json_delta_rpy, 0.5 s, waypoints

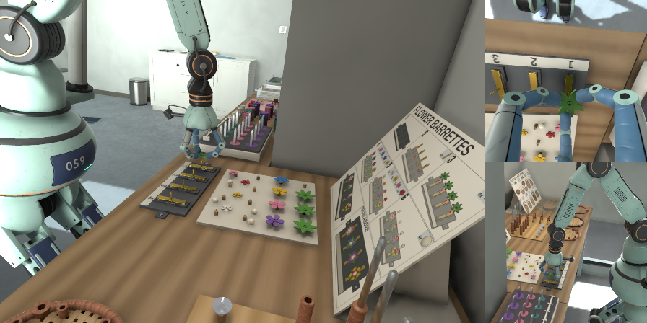R 347 126 48, 1 0 -100, 42 91 1, 28, tips 0 -17 132, 22 11 133, -22 12 132. Base. Camera 626 -591 383, -19 89 -41, 97 25 8

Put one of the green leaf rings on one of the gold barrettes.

{"arm": {"position": {"x": -1.1, "y": -0.5, "z": -5.0}, "rotation": {"roll": 0.0, "pitch": 0.2, "yaw": -0.1}, "grip": 0.09, "thumb": {"thumb_x": 0.0, "thumb_y": 0.9, "thumb_z": -0.4}, "index": {"index_x": -6.9, "index_y": -1.1, "index_z": -3.0}, "middle": {"middle_x": 6.0, "middle_y": -1.0, "middle_z": -3.0}}}
